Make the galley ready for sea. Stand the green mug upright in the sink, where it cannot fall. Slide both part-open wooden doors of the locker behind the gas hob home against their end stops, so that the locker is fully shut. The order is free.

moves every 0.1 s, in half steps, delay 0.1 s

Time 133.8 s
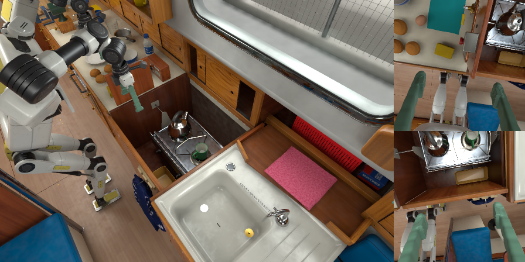C552 R418690440500600500561500420124e381603375 L359685531500600500561500421124e297601573

hold
R520512503502502496500 L494484505495498496500
R551530510506506491500 L483460510488496494500
R573546516509508486500 L474440516481494491500
R584552518512510482500 L472432520477494489500
R589554517510510480500 L469430522476494488500e433514575
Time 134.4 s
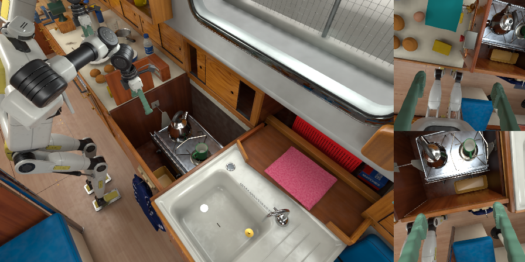C552 R433699443509599506556500417124e388608375 L354673534508599488563486424124e286600585

R591554516510510480500 L465430523476492488500e434518572
R591554516510510480500 L463432527477492489500e431518565
R592554515511512477500 L461436528479494488500e428520557
R592554515511512477500 L458438530481494487500e427526555
R591552516512510479500 L455440533482492486500
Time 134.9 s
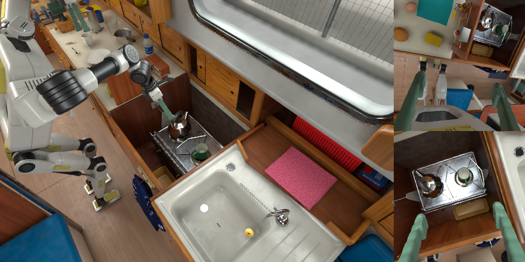C552 R455712446525596512548498412124e397616376 L345656541520593470565465433124e270605599

R592554518512510479500 L454442536482492486500
R591554516512510479500 L451446535483494487500
R585550515510510480500 L455452533485494489500
R577544514509508481500 L461458528487494489500e447532529
R553530509508506487500 L474472519493496493500
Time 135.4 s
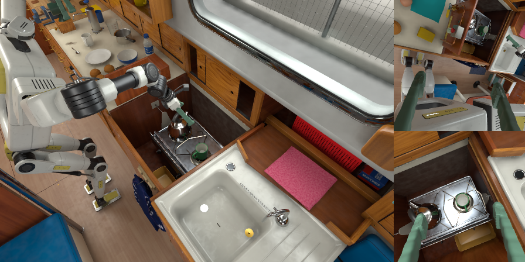C552 R481728451543588518539499408124e409628381 L331640551536583458563445445124e246615613

R524512502 L490490507
R506500501
R500498500500500497500 L500500497500500500500
hold
hold
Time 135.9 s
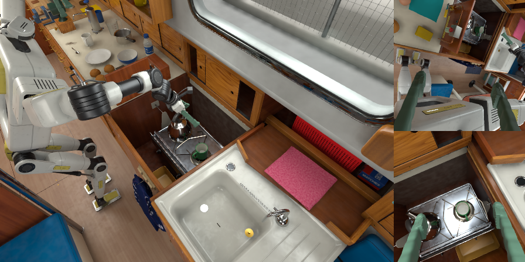C552 R484729452546587519538500408124e410630381 L330639551538582457562443446124e245616614

R500504500 L501504502
R500512500e502514496 L501510502e509514506
R500520500e504526495 L502520499498500501500e515526507
R500530500e504534495 L502528499e516534508
R501534502e505540496 L501534502e516540508
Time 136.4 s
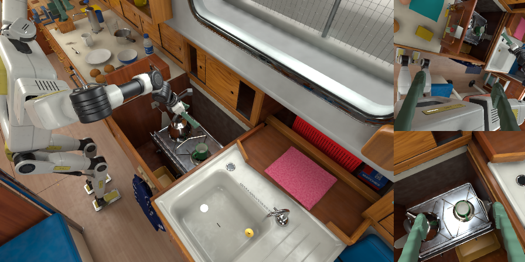C552 R483733452546587519538500407124e410633381 L330642552537582457563443447124e246619615

R500542500e505544496 L501542502e515546511
R500550500e508548497 L500548500e515552514
R500544500e506544498 L500544500e513546511
R500538500e503542498 L500538500e509540506
R502538499e503544498 L500538500e509540506
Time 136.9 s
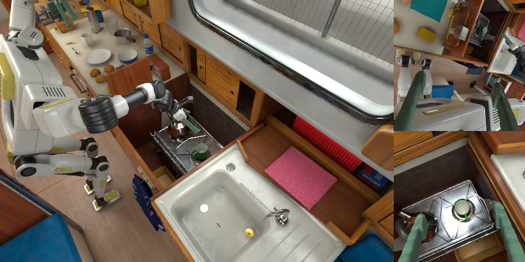C552 R483744452546587519538500408124e412645380 L330654552537582457563443447124e250631618

R502542499e505544496 L500542500e507542507
R500538500e503542498 L500538500e506540505
R498540501e503544498 L500538500e506540505
R500542500e506546498 L500542500e506542505
R500540500e505544496 L500542500e506540505
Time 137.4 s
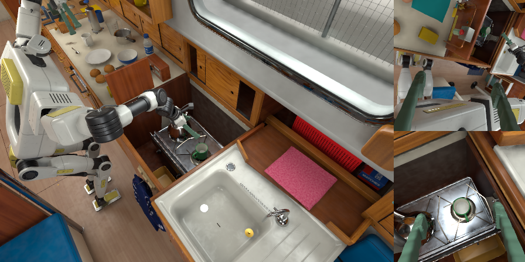C552 R484757452546587519538500408124e413659379 L330666552537582457563443447124e252645620

R500538500e503542498 L500538500e506538505
R500538500e504542499 L500536500e506538505
R500538500e504542499 L500538500e506540505
R500542500e506546498 L500542500e509544509
R500542500500500503500e506546498 L503544500e510546510
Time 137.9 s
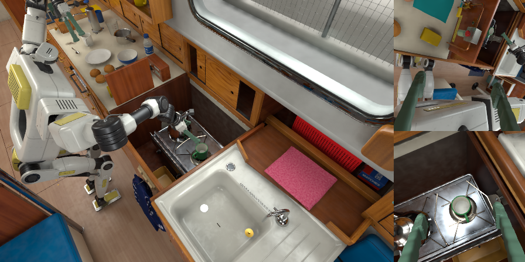C552 R483768452546587519538500408124e414671378 L330677552537582457563443447124e254657622

R503538500e503544498 L504544502498500501500e510546510
R503540500500500500500e503544498 L506548505e511548509
R500542500e504548495 L510552507497502502500e513552511
R500542500e504550495 L514554509496502505500e515552511
R500542500e504550495 L514554509e517552510
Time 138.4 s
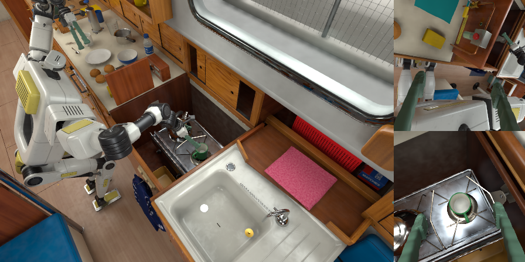C552 R484778452546587519538500408124e415681377 L332689553536582455563443447124e256667624

R500542500e504552495 L514556509498500504500e517554513
R500542500e504552495 L513558511e515556514
R500542500e504552495 L514558512498500504500e515558514
R500544500e504554495 L514560512496500505500e518558514
R501538502e503552493 L514556509e517554513
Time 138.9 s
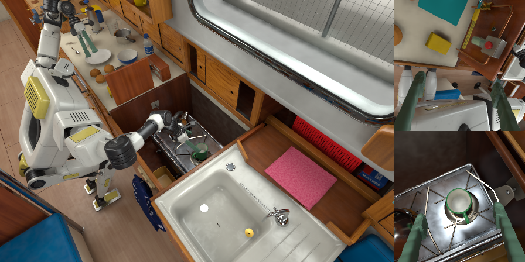C552 R484790452546587519538500408124e416695376 L336705556533582453565444449124e261682627

R500534500e503550493 L513552508497500502500e515552511
R497530500e500548493 L510544507e514546509
R500524500502500499500e500542493 L507534507500500503500e514538505
R500514500e499526496 L505524504500500503500e510524503
Re500510500
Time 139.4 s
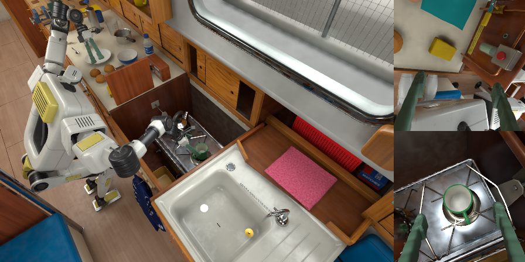C552 R484798452546587519538501408124e417709374 L339717558531582451567445450124e265696630

hold
hold
hold
R514530505500500500495
R527556513499500498489 L501502502
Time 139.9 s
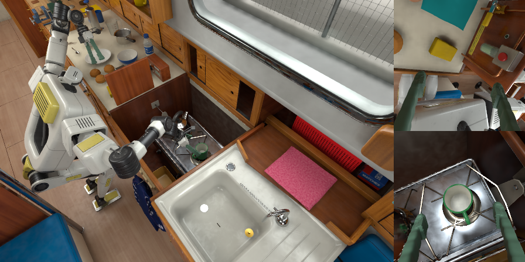C552 R484798452546587520538501408124e417710373 L339718558530582451567445450124e266697630

R533568515
R532566517500500500485
R528558512500500500500
R526552508500500500497
R524548510
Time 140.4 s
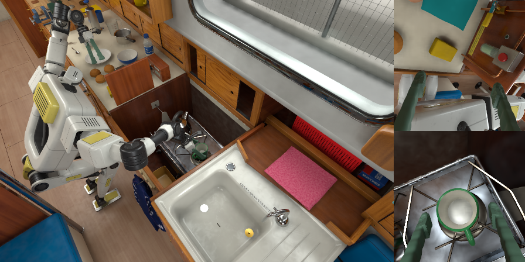C552 R492815456546587518538499407106e424712383 L339718558530582451567445450124e266697630

R521542509
R512524506
R504508502
hold
R500500500500500500460
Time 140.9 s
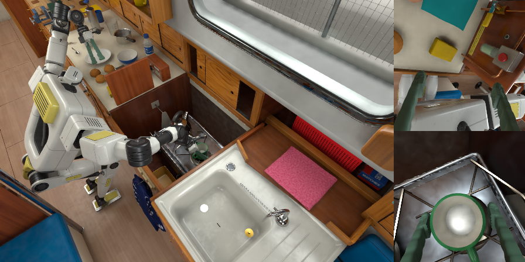C552 R496822457546587519538500407106e428714388 L339718558530582451567445450124e266697630

R500500500500500500460
R500500500500500500460
R499500498500500500460
R500500500500500500460
R500502500500500500490
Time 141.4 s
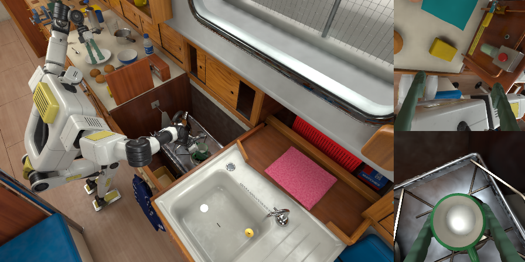C552 R496822457546587519538500407078e428715388 L339718558530582451567445450124e266697630

R500502500500500500490
R500502500500500500490
hold
hold
hold
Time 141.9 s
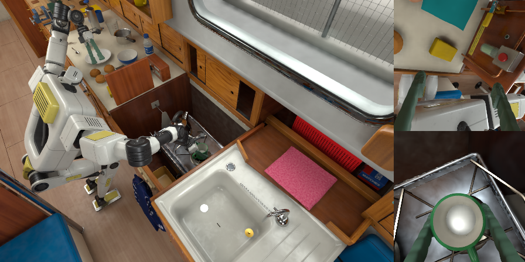C552 R496822457546587518538499407077e428714388 L339718559530582451567445450124e266697630

hold
R499462498
R495420496
R493394497
R493388497
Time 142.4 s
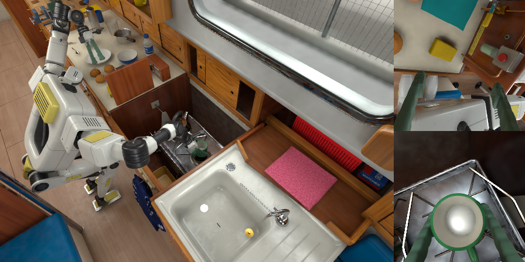C552 R495811457546587519538500408077e425712385 L339718558530582451567445450124e266697630

R495388496
R495388496
R495386494
R497386490500502500500
R499390478500504500500
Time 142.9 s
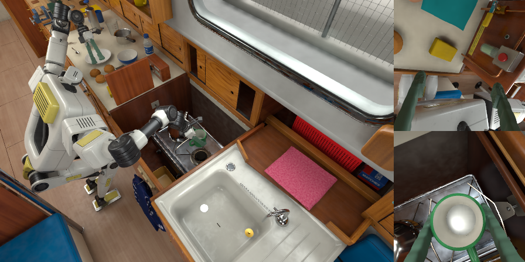C552 R493781455546587519538500407077e417701381 L339718559530582451567445450124e266697630

R503396463500506500500
R508408443500510500500
R515422425497512500500
R519442410497516500500e467480482
R524462399500518500500e468482479
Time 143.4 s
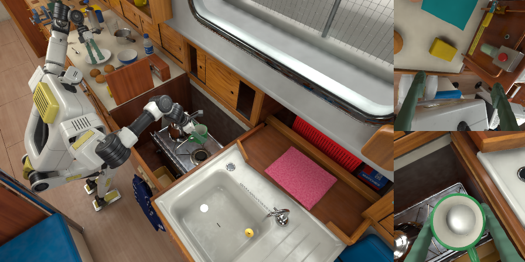C552 R496755437548587514529500404077e407692376 L339718559530582451567445450124e266697630

R526478395500518500500e469488478
R526490390499520498500e473492480
R526498390497520500500e480502480
R528500391497520500500e489512481
R528504391499520498500e491510484
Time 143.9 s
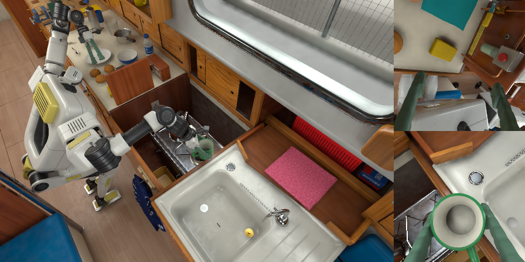C552 R502752411549587507514500401077e401692370 L339718559530582451567445450124e266697630

R526504390499518498500e487496492
R525500391497518500500e490492497
R525498391497520500500
R528500391499520498500
R528504391499520498500
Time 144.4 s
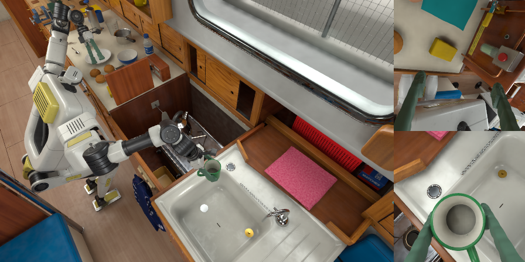C552 R510753381550587498496500400077e400693368 L339718559531582451567445450124e266697630

R528502391497520500500
R526504392497520500500
R526510392499518498500
R524524394499518498500
R524546404497518500500
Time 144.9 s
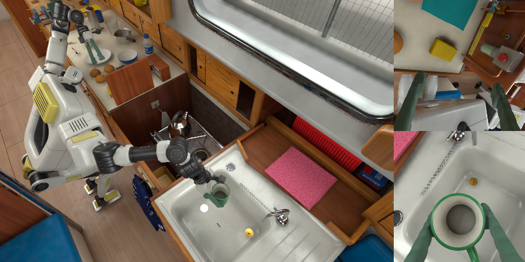C552 R517755351549587490479501402077e406696371 L339718559531582451567445450124e266697630

R522568420497514500500
R515588445499510498500
R508602470499506498500
R505610489
R502610499
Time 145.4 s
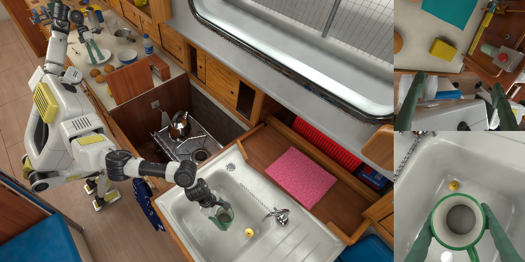C552 R521777335548587484469500405077e412708369 L339718558530582451567445450124e266697630

R501600502e496550474
R501584502e498538484
R498548501e497524490
hold
R498498501
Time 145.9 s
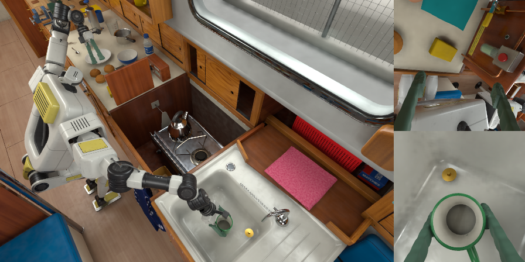C552 R521798335548586484470500405077e411721363 L339718558530582451567445450124e266697630

hold
R500504500
R500520500
R500536500
R500538500
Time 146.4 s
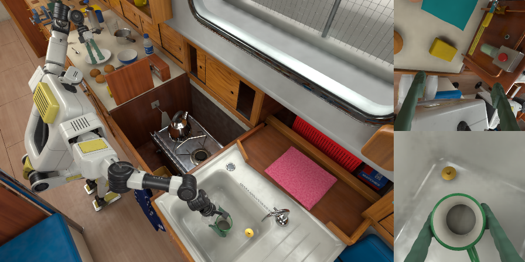C552 R521801335548587484470500405077e411722363 L339718559530582451567445450124e266697630

R500530500500500500528
R500514500
hold
hold
hold
